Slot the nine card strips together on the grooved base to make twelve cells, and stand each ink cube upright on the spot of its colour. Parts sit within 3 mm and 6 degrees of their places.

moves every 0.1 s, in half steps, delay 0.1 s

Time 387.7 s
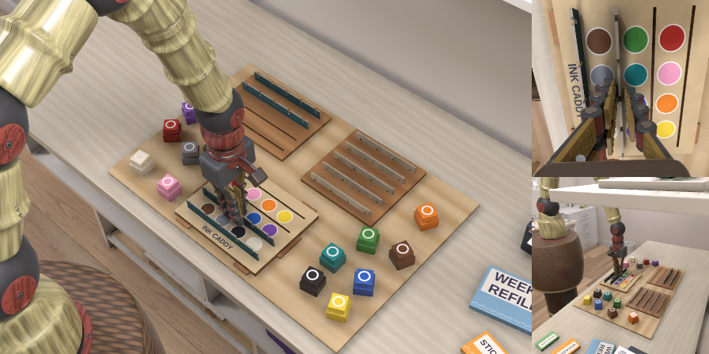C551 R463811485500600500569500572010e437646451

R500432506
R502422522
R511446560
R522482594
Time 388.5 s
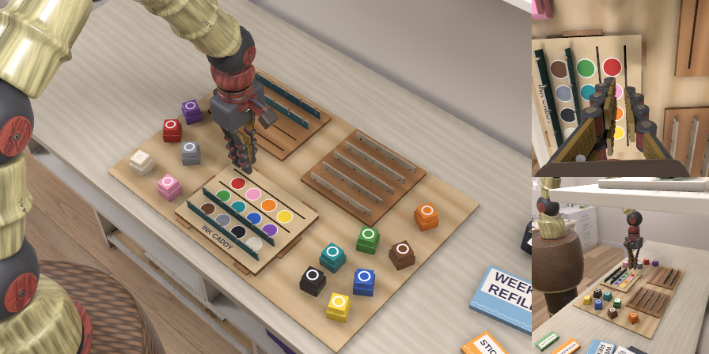C551 R469798509500600499569501572010e435645456

R526504606
R525506608
R525508608
R525508608
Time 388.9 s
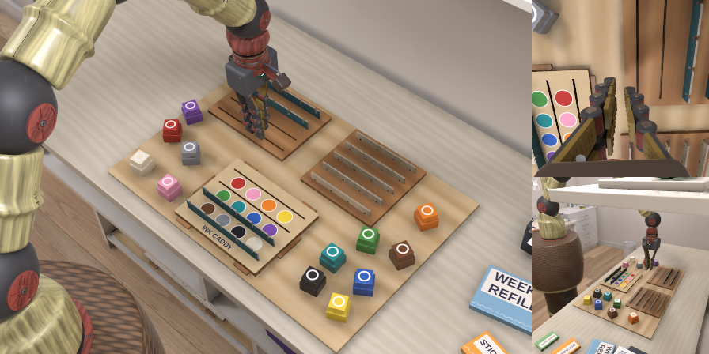C551 R475800532500600499569501572010e438656468

R524508605
R522510594
R513514561
R506516528
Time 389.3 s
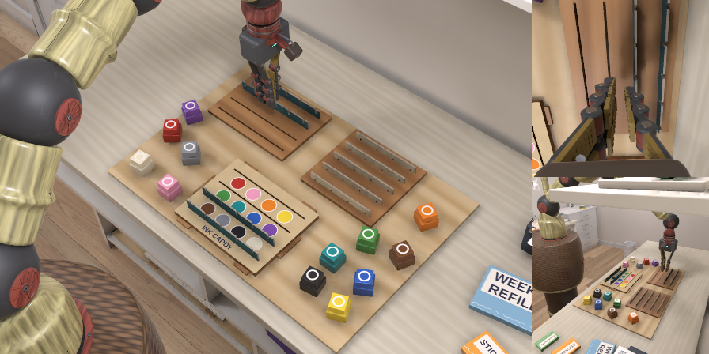C551 R480803554500600499569501572010e440671480

R500508506
R498500499
R499496497
hold
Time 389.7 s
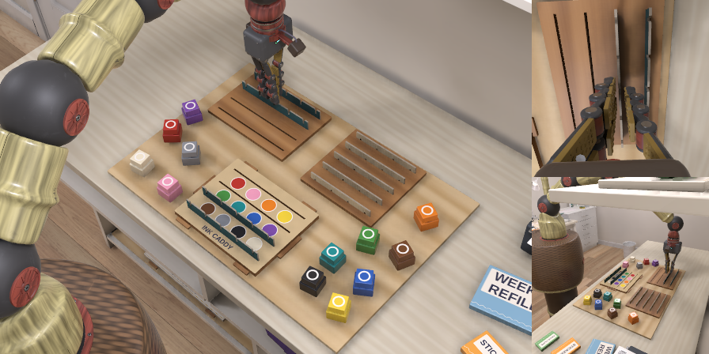C551 R481805558500600500569500572010e441675482

hold
R498500499
R497512497
R495524496499500502500
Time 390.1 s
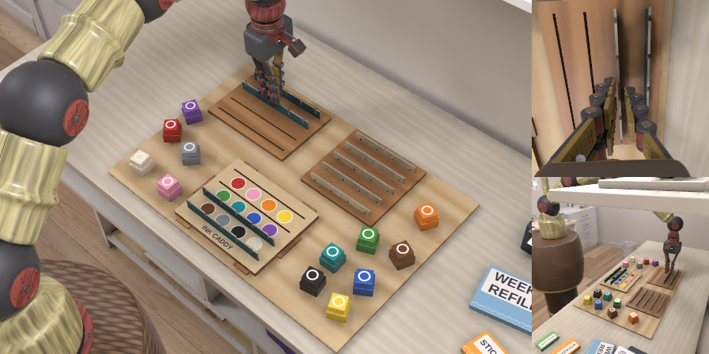C551 R482806558500600500569500572010e441675482

R495526496
R498516499
R499506497
hold
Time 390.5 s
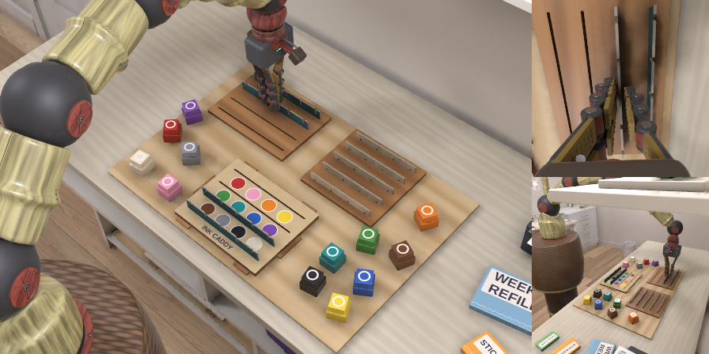C551 R481811558499600499569501572010e442679483

hold
R497496497501500498490
hold
R498498499
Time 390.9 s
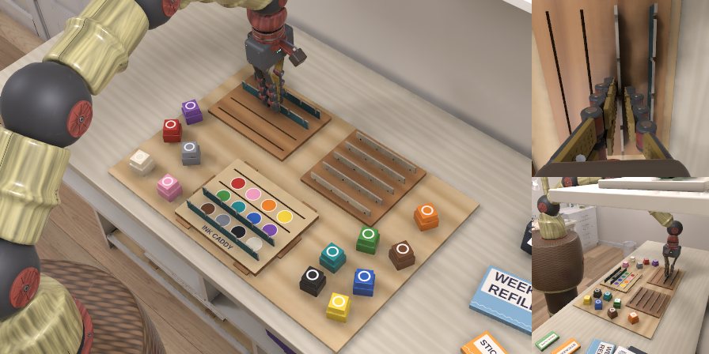C551 R481811558500600499569501572010e442679483

R498498499
hold
hold
hold
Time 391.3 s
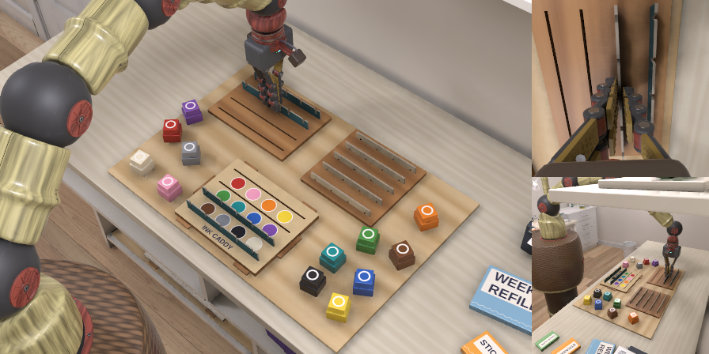C551 R481812558500600499569500572003e441679483

hold
hold
hold
R498480499
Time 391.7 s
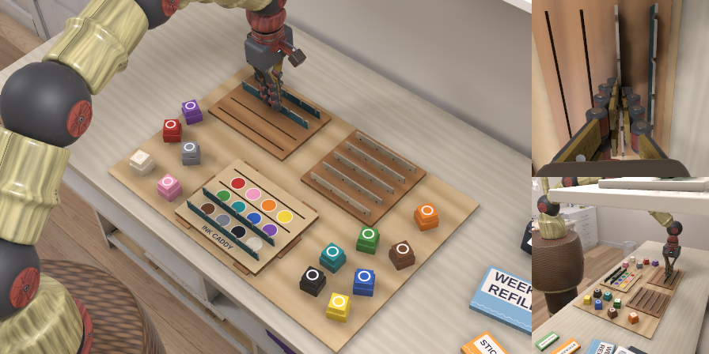C551 R481812558500600499569500572002e441679483

R498464495
R495446479
R488442457
R483458427501500503500
